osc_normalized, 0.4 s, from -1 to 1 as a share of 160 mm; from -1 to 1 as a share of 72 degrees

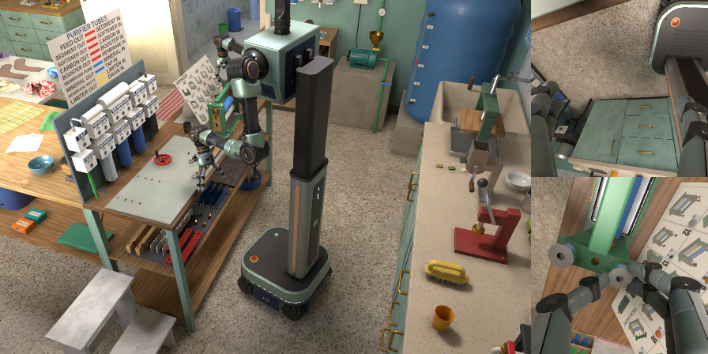R 648 -318 228, 1 0 -100, 71 70 0, 17, tips 0 -19 146, 12 16 146, -12 15 146. L 223 312 77, -36 17 -92, -5 -99 -16, 126, tips 0 75 145, 12 -74 147, -12 -74 147. Base. Camera -841 1397 1293, 45 -64 -62, -82 -57 -1

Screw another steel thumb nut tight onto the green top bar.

[-0.008, 0.002, 0.033, 0.000, 0.001, -0.695, 0.94, 0.000, -0.014, 0.007, 0.000, 0.006, 0.006, 0.000, 0.000, 0.006, 0.000, 0.000, 0.000, 0.000, 0.000, 0.000, -1.00, 0.000, 0.000, 0.000, 0.000, 0.000, 0.000, 0.000, 0.000, 0.000, 0.000, 0.000, 0.000]
